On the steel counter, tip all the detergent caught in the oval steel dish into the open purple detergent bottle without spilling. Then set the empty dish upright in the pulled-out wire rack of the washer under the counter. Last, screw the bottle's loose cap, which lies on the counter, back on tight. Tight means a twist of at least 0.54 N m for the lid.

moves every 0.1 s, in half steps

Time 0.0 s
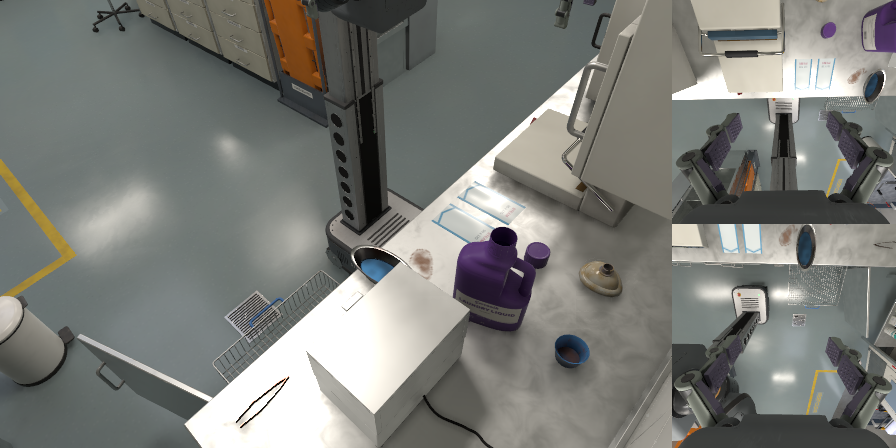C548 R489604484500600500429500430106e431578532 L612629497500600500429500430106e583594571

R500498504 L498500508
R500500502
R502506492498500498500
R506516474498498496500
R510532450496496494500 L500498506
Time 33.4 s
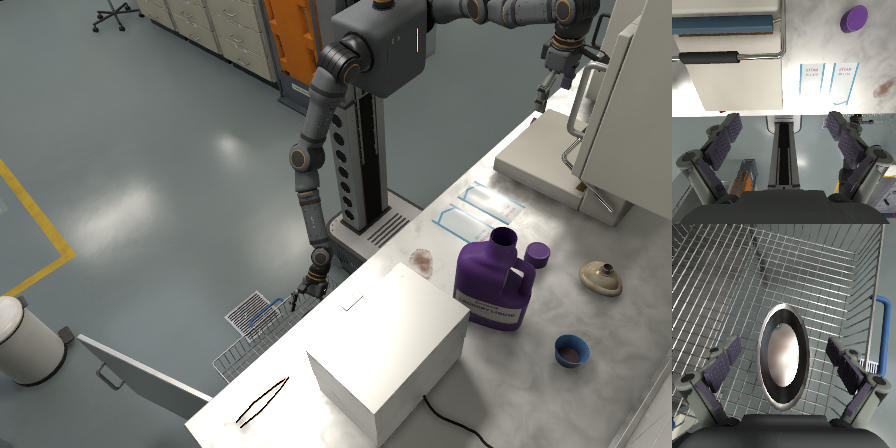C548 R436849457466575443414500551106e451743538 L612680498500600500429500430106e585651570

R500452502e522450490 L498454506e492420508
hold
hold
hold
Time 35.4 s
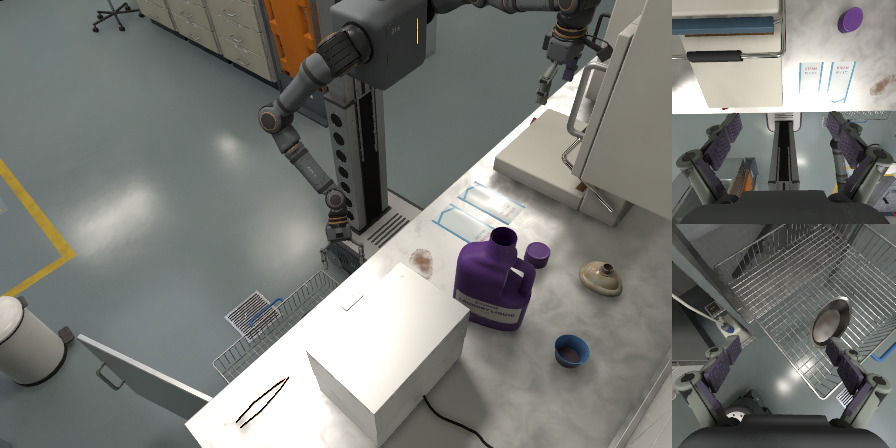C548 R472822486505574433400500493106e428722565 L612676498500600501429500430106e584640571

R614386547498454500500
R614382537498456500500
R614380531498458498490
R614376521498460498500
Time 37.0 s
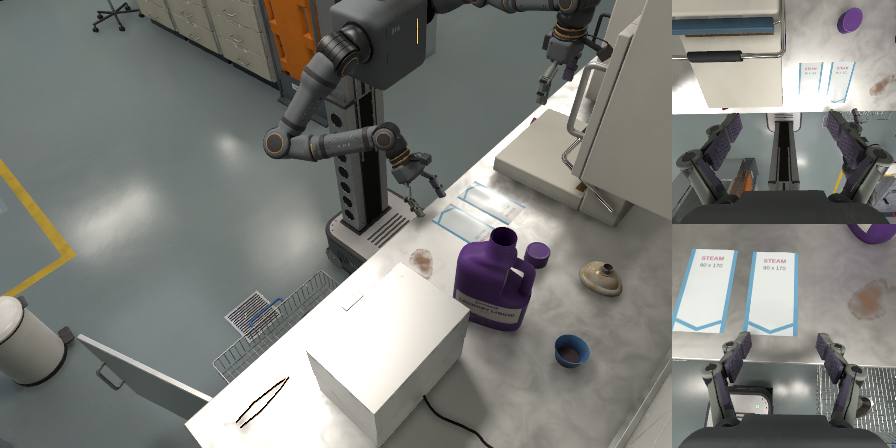C548 R542748482550573453432500427085e435723532 L612675498500600501429500430106e583640571

R620406441498476498500
R621414435498476498500
R623422427498478498500
R623436419498480498500
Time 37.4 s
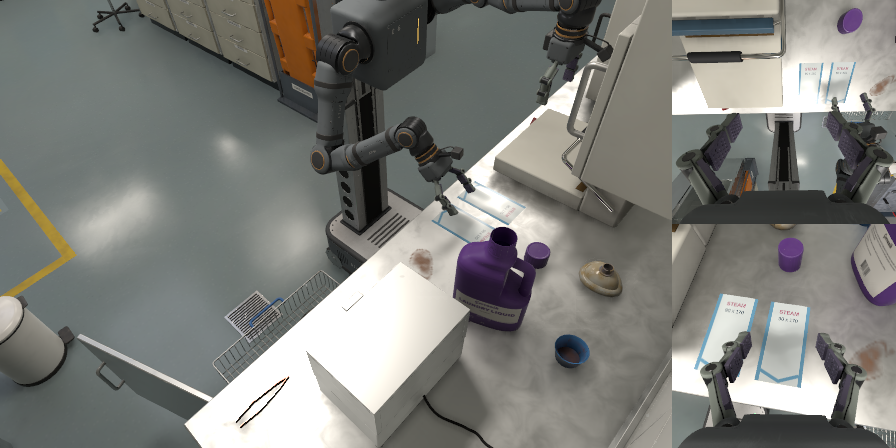C548 R561736471555573459441500419085e468739531 L612676498500600501429500430106e583640571

R623452409498484498500
R621474403
R615494399
R603514405498502498500
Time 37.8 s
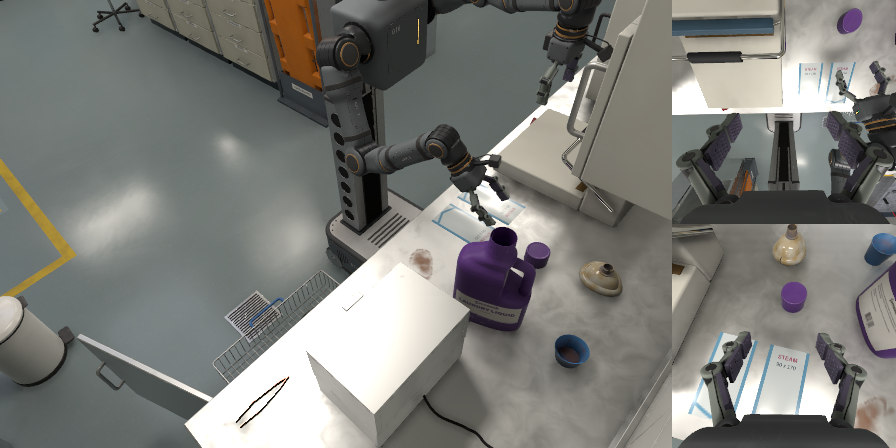C548 R580732456558572463446501416085e495736524 L612676497500600500429500430106e583640571

R587526415496506500500
R563530433496510500500
R542528454496510500500
R522520472
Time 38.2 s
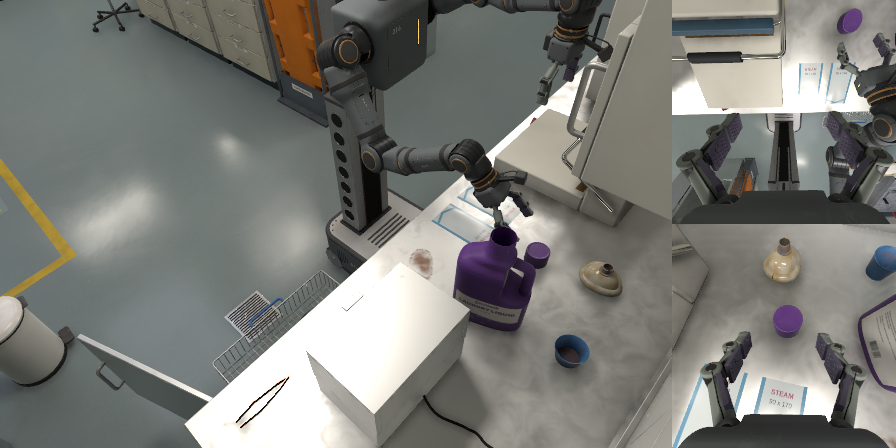C548 R591736446557572461444500417085e507731521 L612676497500600501429500430106e583639571

hold
hold
hold
hold
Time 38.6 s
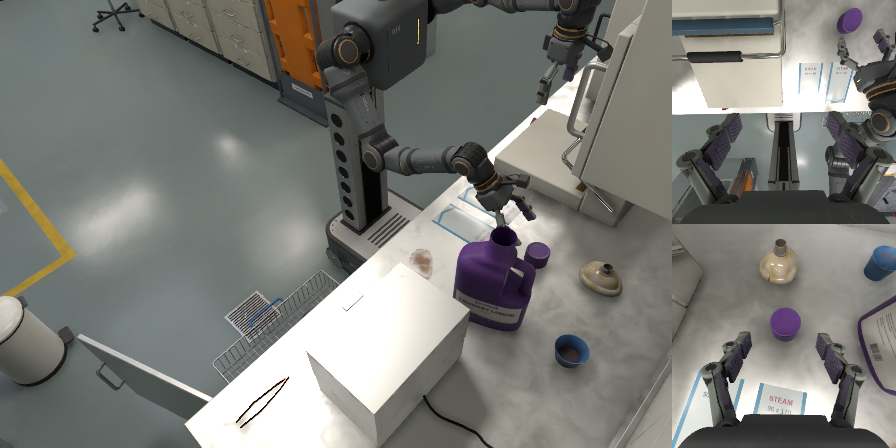C548 R591737444557572460442500418085e508731521 L612675498500600501429500430106e583640571

hold
hold
hold
R498498502
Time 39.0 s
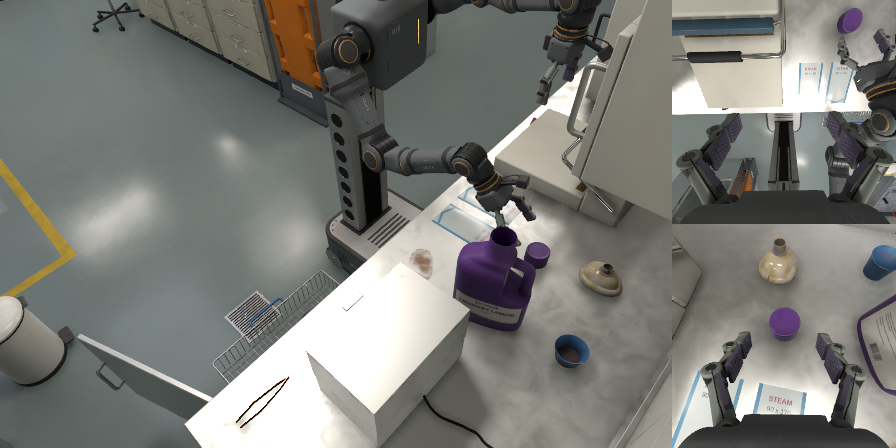C548 R591737444557572459442499418085e508731521 L612675498500600501429500430106e583640571

R496498502
hold
hold
hold
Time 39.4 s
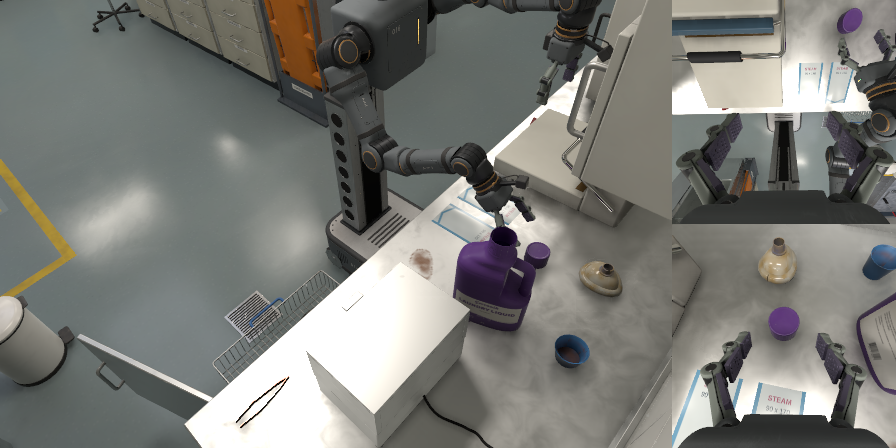C548 R591738444557572459442499418085e508731521 L612675498500600501429500430106e583640571

hold
R504504500
R510514496500500500496
R520528490
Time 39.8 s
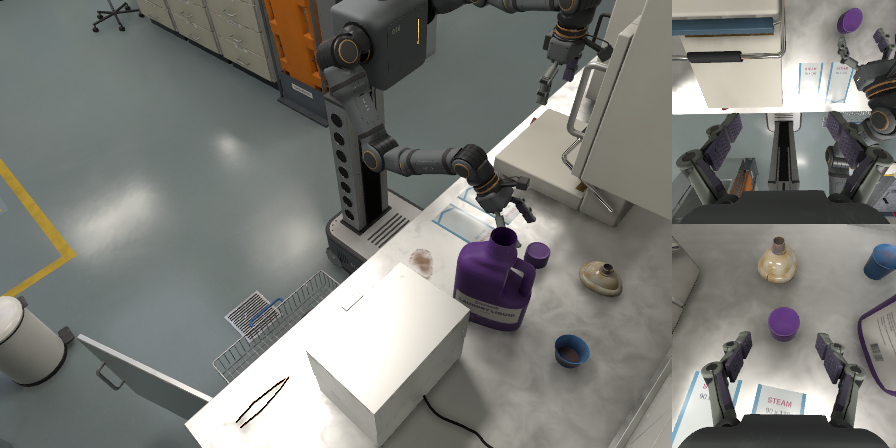C548 R592739443556572460442500418082e508731521 L612675498500600501429500430106e583640571

R528542484500500500492
R534552478
R538558476500500498495
R536552478
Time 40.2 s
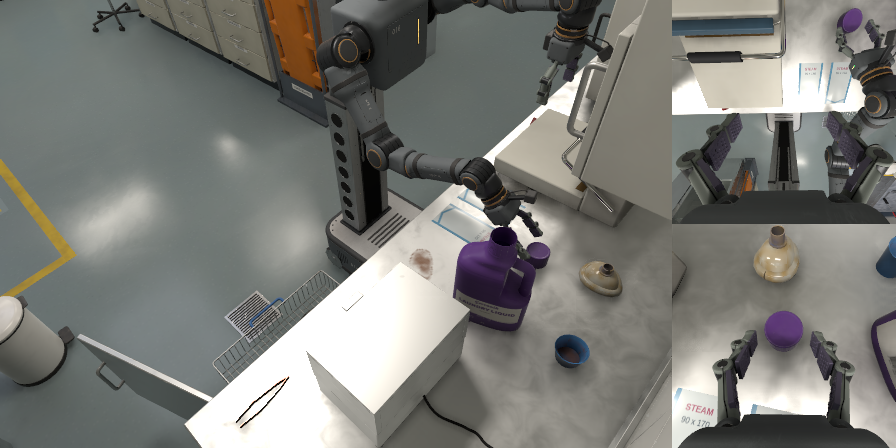C548 R597747440557572460442500418072e511729520 L612675497500600501429500430106e583640571

R532544482
R522530488
R514518492
R508508496
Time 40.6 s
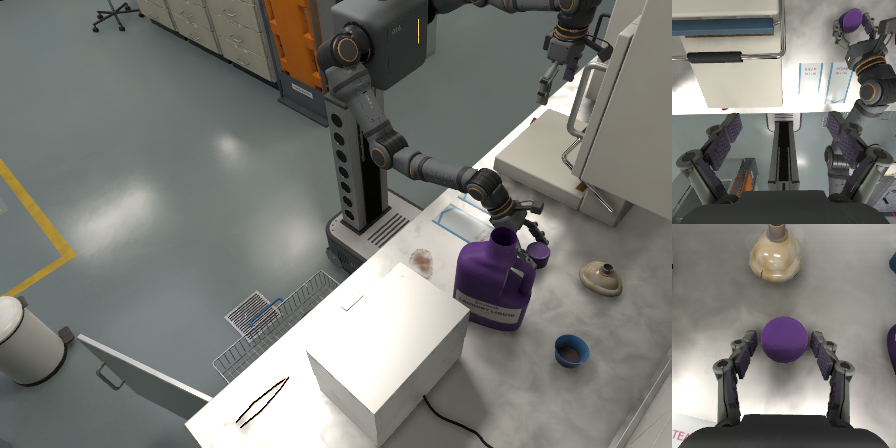C548 R601753437557572460442500418072e514727519 L612675497500600501429500430106e583639571

R504502500
hold
hold
R500498504500500500460
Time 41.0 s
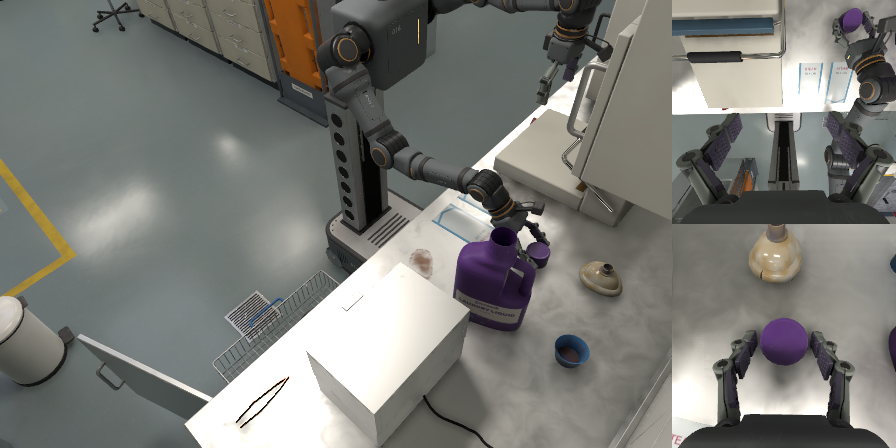C548 R601753437557572460442500418072e514727519 L612675498500600501429500430106e583639571

R500498504500500500460
R500498504500500500460
R498498502500500500460
R498496502500500500460
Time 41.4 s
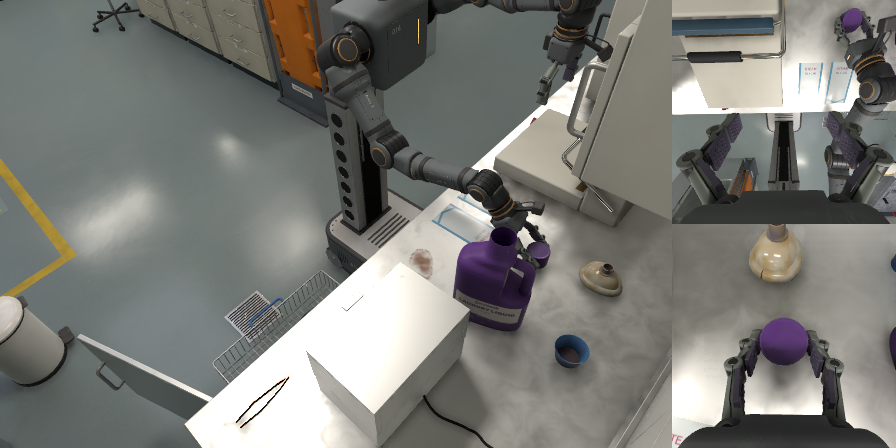C548 R601753437557572460442500418057e514727519 L612675498500600501429500430106e583640571

R498496502500500500490
R500498502500500500490
R500498502500500500490
hold
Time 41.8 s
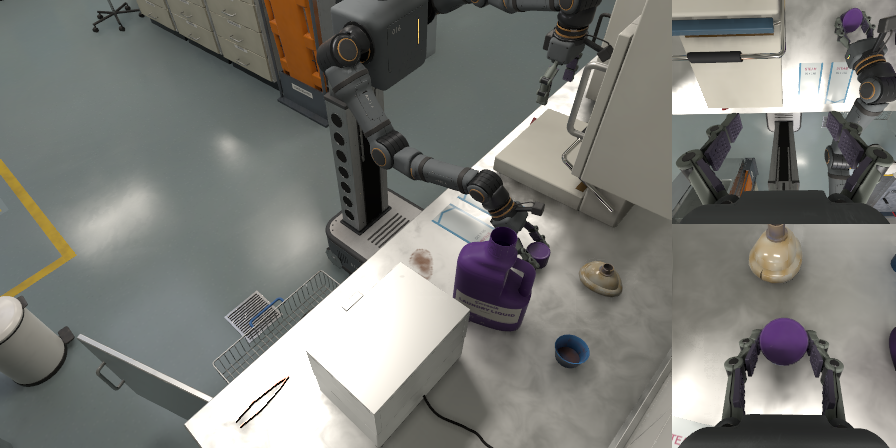C548 R601753437557572460442500418056e514727519 L612675498500600501429500430106e583640571

hold
hold
hold
hold
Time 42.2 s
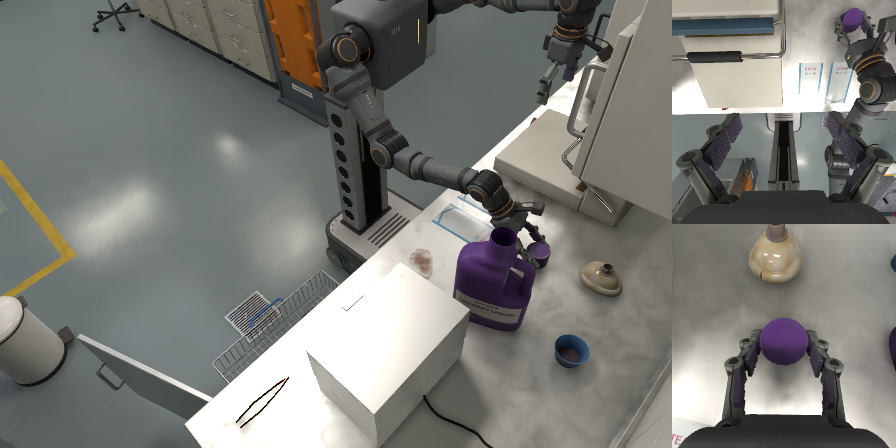C548 R601753437557572460442500418056e514727519 L612675498500600501429500430106e583640571

hold
R500498504
hold
hold
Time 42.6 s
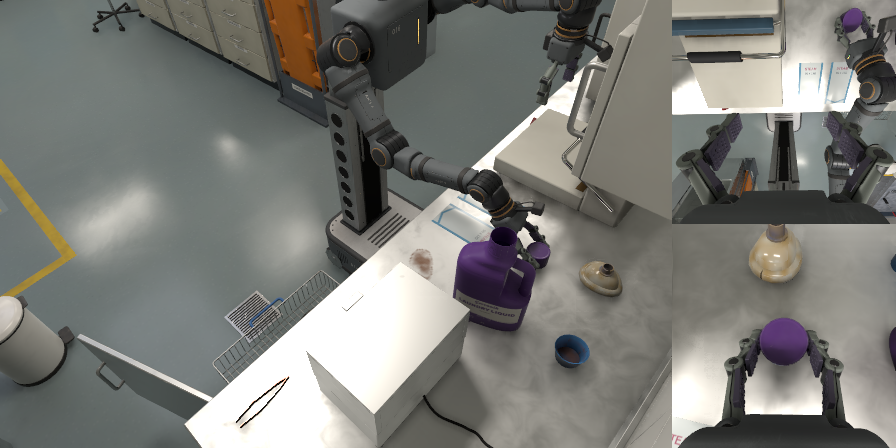C548 R601753437557572460442500418056e514727519 L612675498500600501429500430106e583640571

R498486502500500502500
R494470496
R484440486502500504500
R472414478502500504500
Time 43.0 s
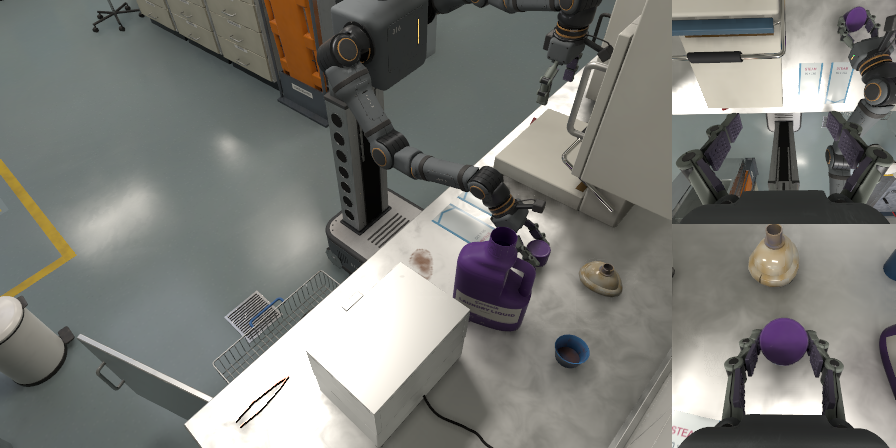C548 R600748436556573460442500418056e514726518 L612675498500600501429500430106e583640571

R462386468504498506500
R454370460504498506500
R450356456504498506500
R450350456
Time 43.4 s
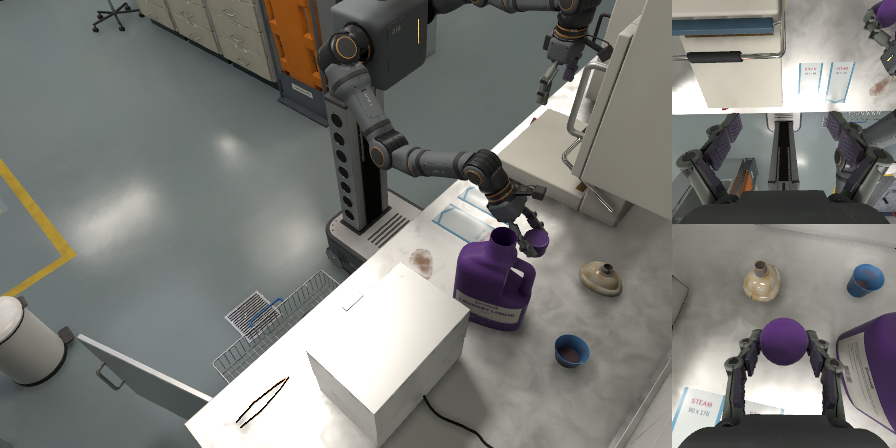C548 R593729429554575462443500418056e513719510 L612675497500600501429500430106e583639571

R452346460502498504500
R456344464502500504500
R458342466502500504500
R458342466502500504500
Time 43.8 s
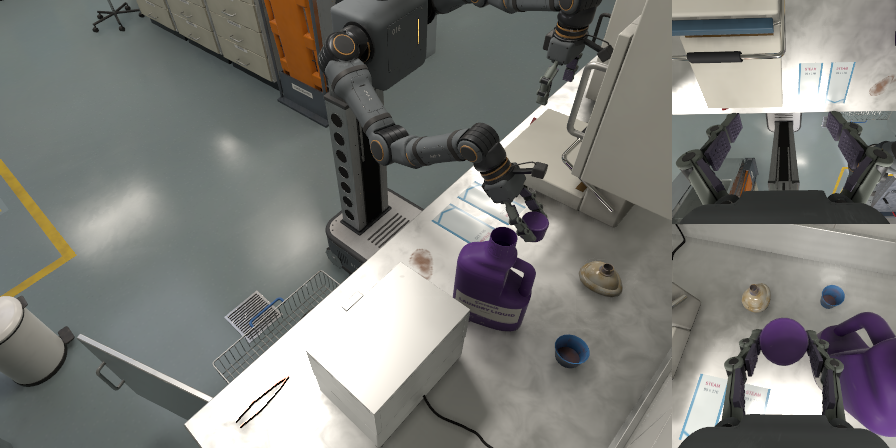C548 R586705423553577464443500418056e514706500 L612675497500600501429500430106e583639571

R456348462502500504500
R450356456502500504500
R438376443502500504500
R425400431502502504500
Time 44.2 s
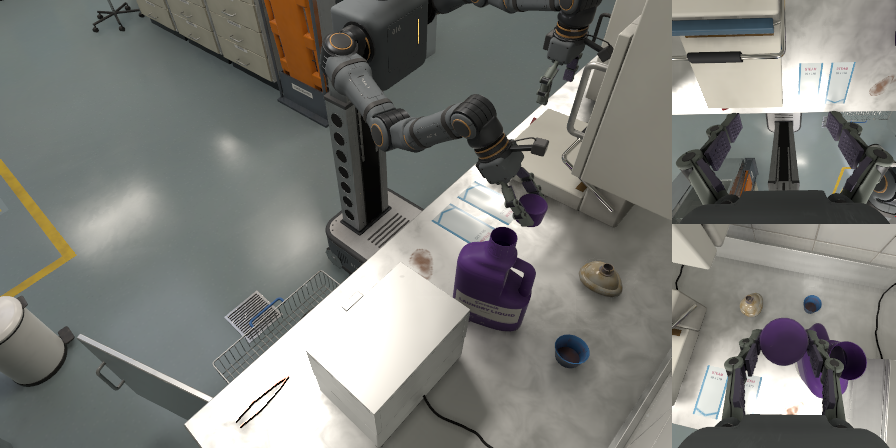C548 R578684415551578465444500417056e515688493 L612675497500600501429500430106e583639571

R419434425502502504500
R421466427502502506500
R436490443
R454504460500502504500
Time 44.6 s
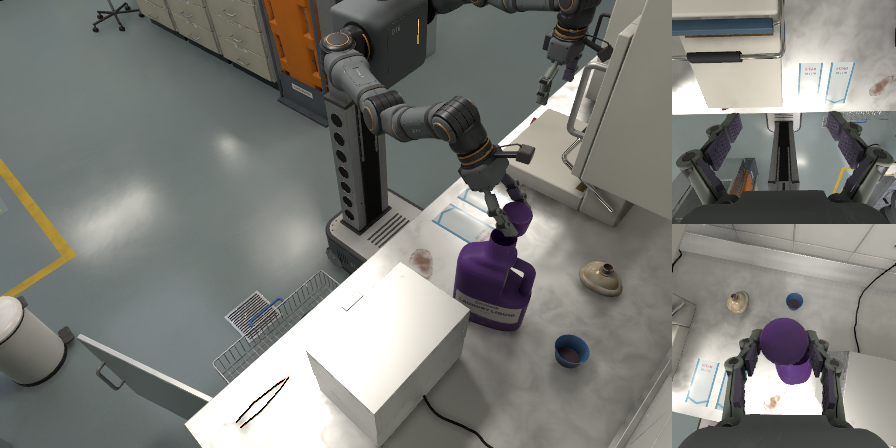C548 R566678404549580467443501418056e511672489 L612675497500600501429500430106e583639571

R474508480
hold
R496502500
hold
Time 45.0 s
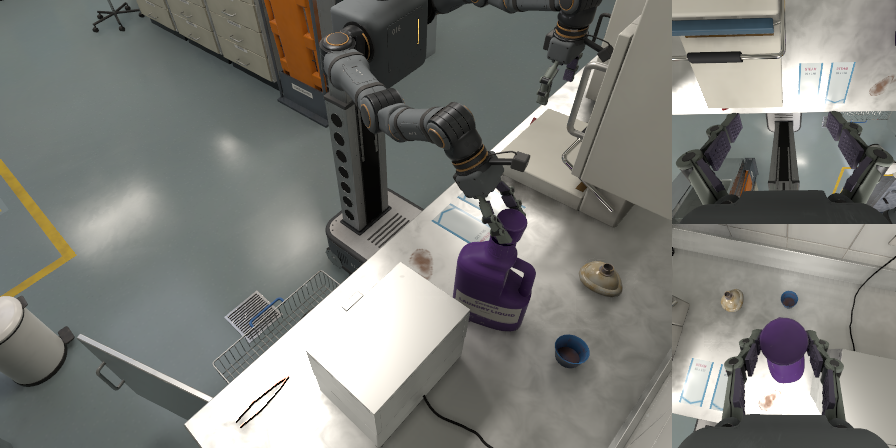C548 R564679401548581466443500418056e510670489 L612675497500600501429500430106e583639571

hold
R498498506500500500500
R498498506 L498500508
R496502504
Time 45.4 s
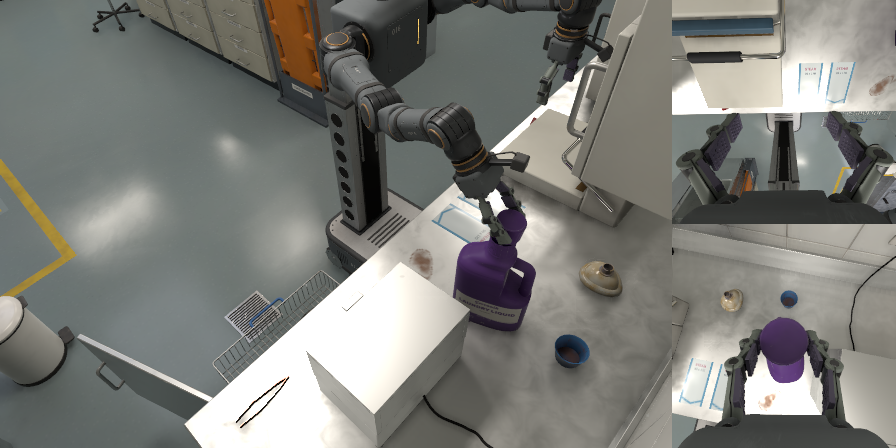C548 R564680401548581466443500418056e510670489 L612675497500600501429500430106e583639571

R496506502
R496510502
R496510504
R498508506
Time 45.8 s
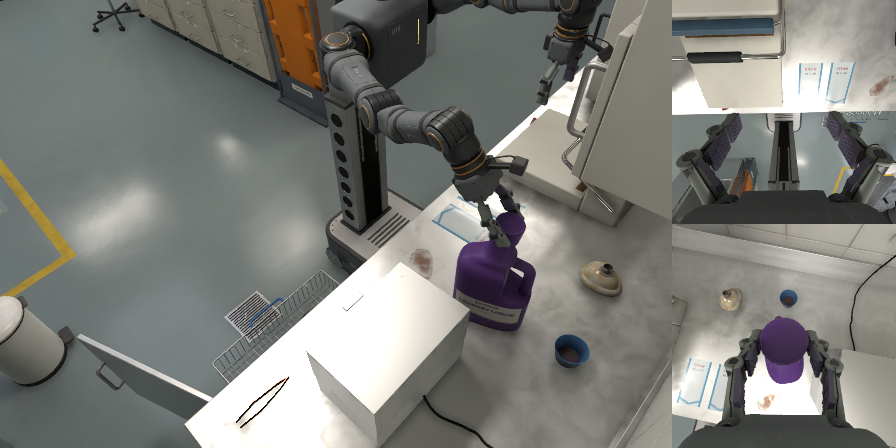C548 R564681401548581466443500418056e509670489 L612675497500600501429500430106e583640571

R498504506
R498502508
R496500508
R494500508
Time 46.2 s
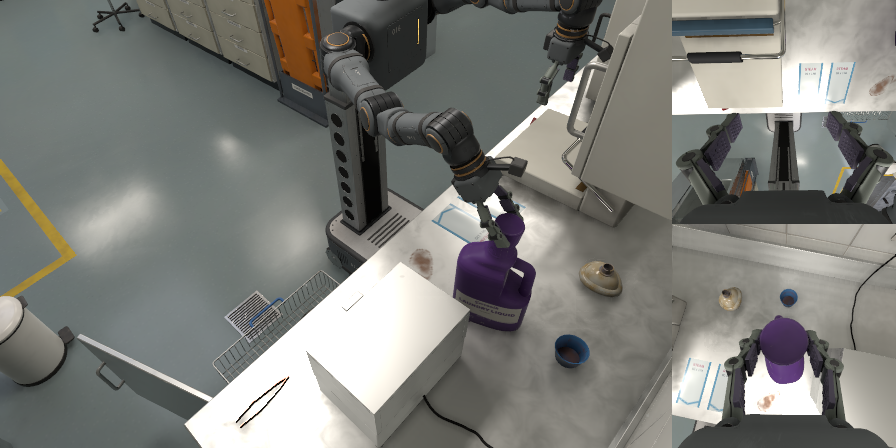C548 R564682401548581466443500418056e509672488 L612675497500600501429500430106e583640571

hold
R496502506
R498504506
R498506506
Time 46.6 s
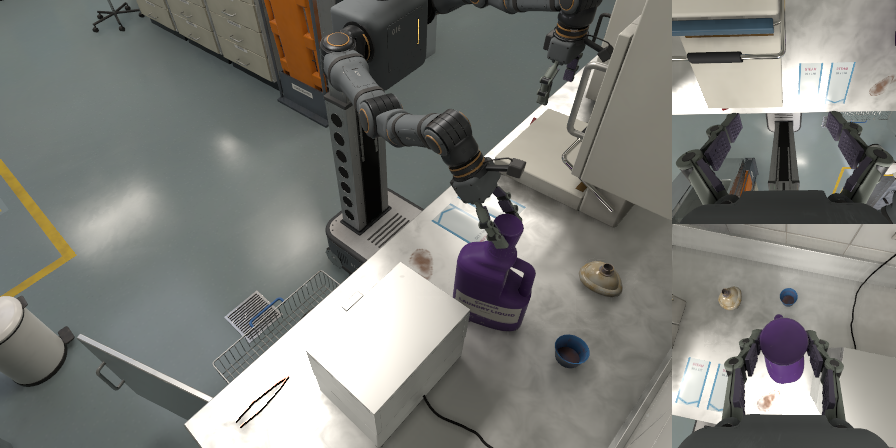C548 R563683401548581466443500418056e509673488 L612675497500600501429500430106e583640571

R498506506498500498500
R498506506496500494500
R498506506494500490500
R498508506494500488500
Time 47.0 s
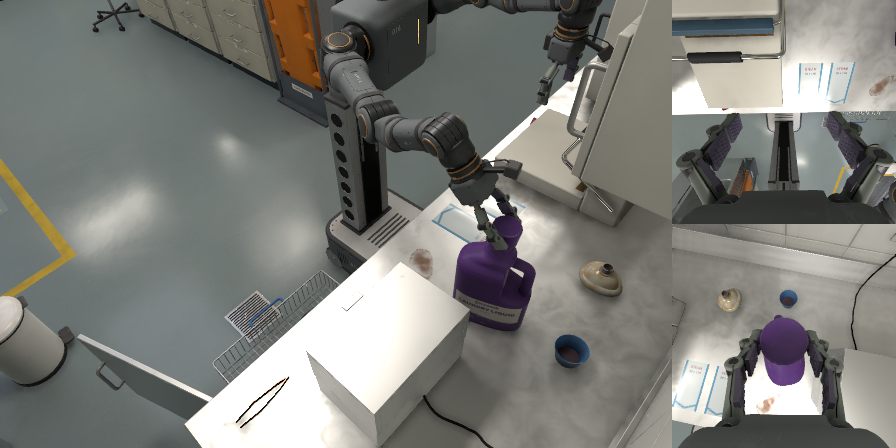C548 R563684401551578464442500418056e507677488 L612675497500600501429500430106e583640571

R498508506492500488500
R496510506492500488500
R496510506492500488500
R498512506494498490500
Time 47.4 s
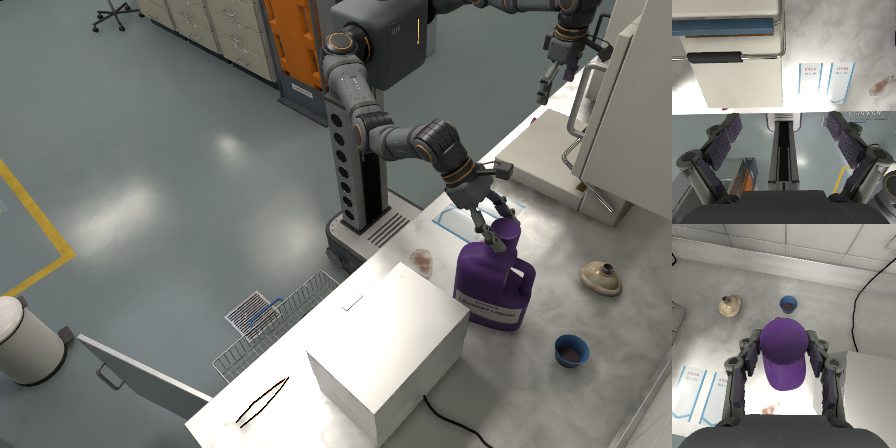C548 R563686401556574461442500418056e504685488 L612675497500600501429500430106e583640571

R498512506
R500512506
R500512506
R500514504
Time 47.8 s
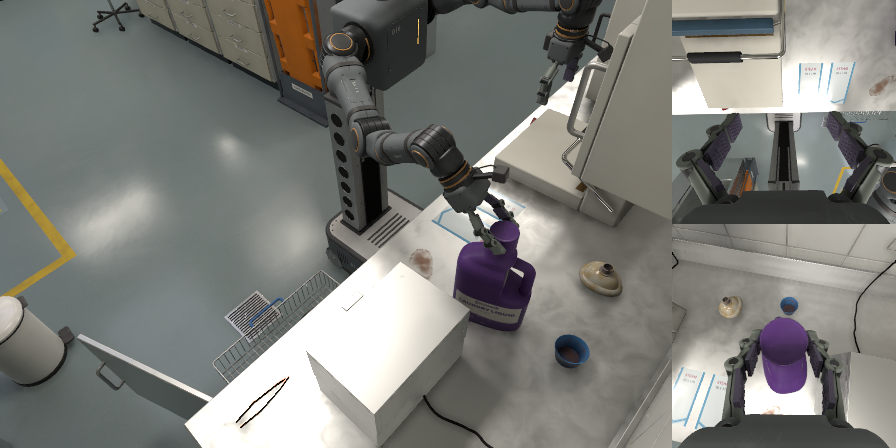C548 R563688402557572461443501418056e502689488 L612675497500600501429500430106e583640571

R500514504
R500514504
R500512504
R500510506
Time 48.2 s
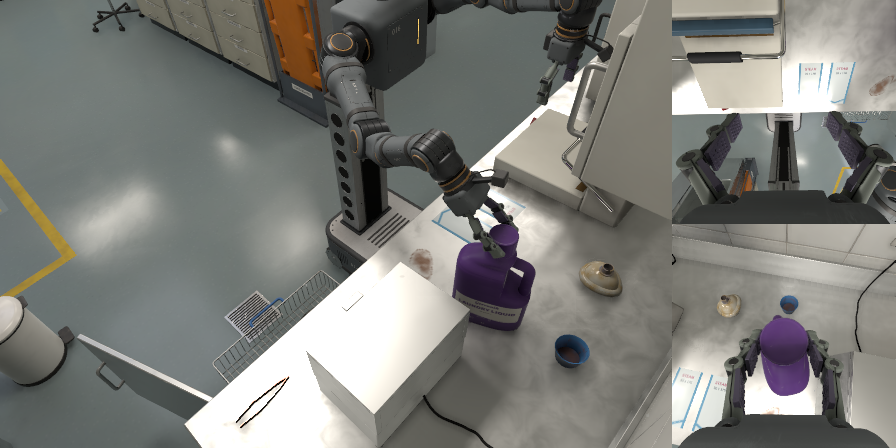C548 R563691401557572461443501418056e501690489 L612675497500600501429500430106e583640571

hold
R500504504
hold
hold
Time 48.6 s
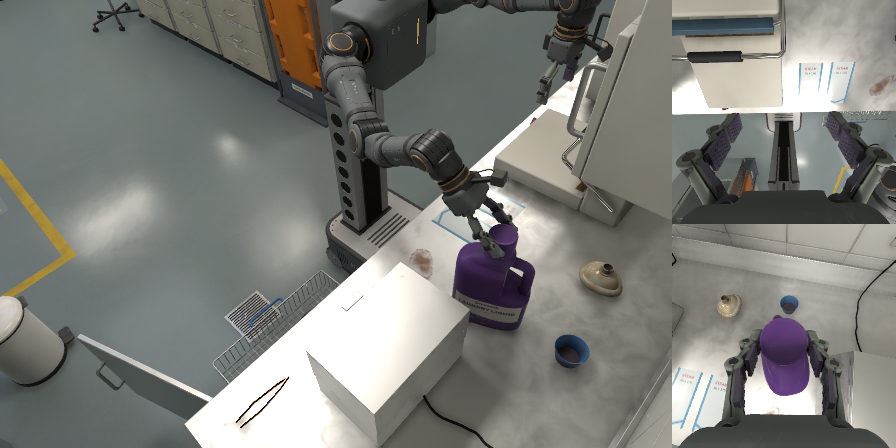C548 R562691402557572461443500418056e501691489 L612675498500600501429500430106e583640571

hold
hold
hold
R500498502500500500500
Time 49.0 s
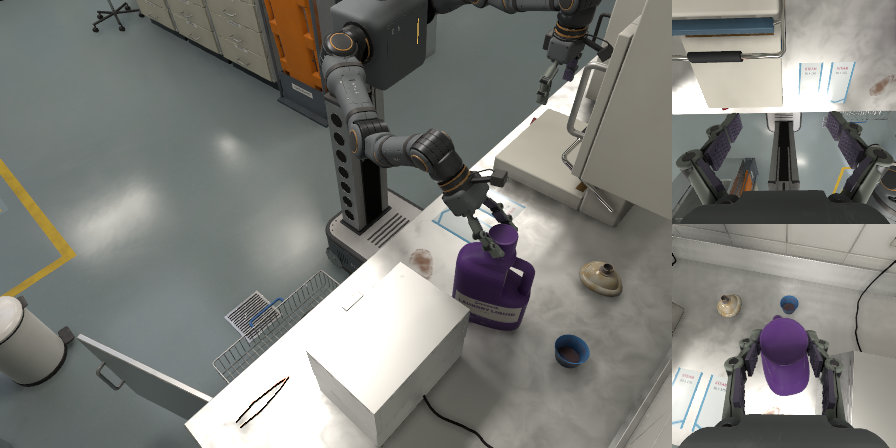C548 R562691402557572461443500418056e501691489 L612675498500600501429500430106e583640571

hold
hold
hold
hold
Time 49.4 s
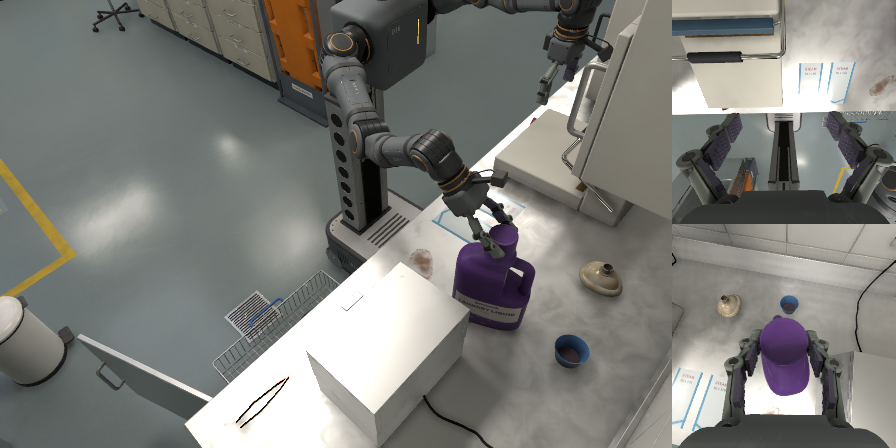C548 R562691401557572461443501418056e501690489 L612675497500600501429500430106e583640571

hold
R500496504
hold
hold
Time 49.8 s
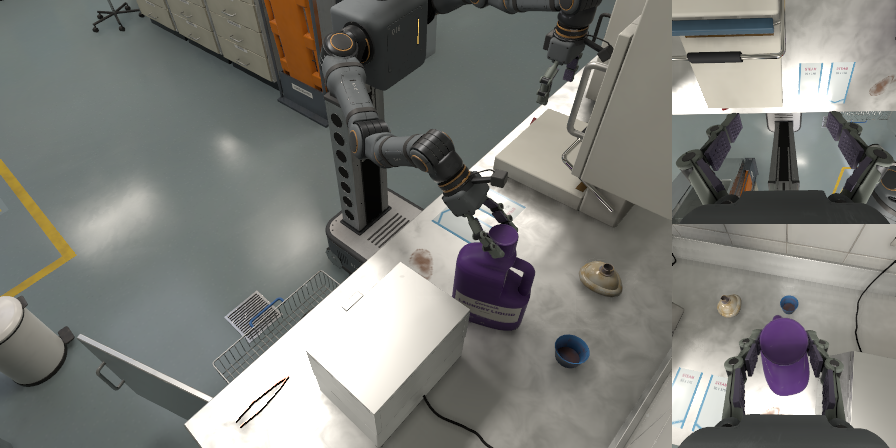C548 R562691401557572461443501418056e501690489 L612675497500600501429500430106e583640571

R500496504500500500539
hold
hold
hold
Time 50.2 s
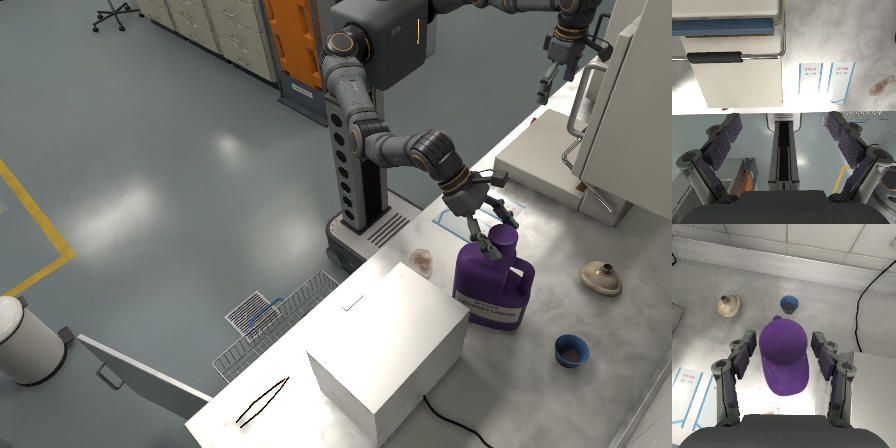C548 R562690401557572461443501418080e501690489 L612675497500600501429500430106e583640571

hold
hold
hold
R498504506500498500500
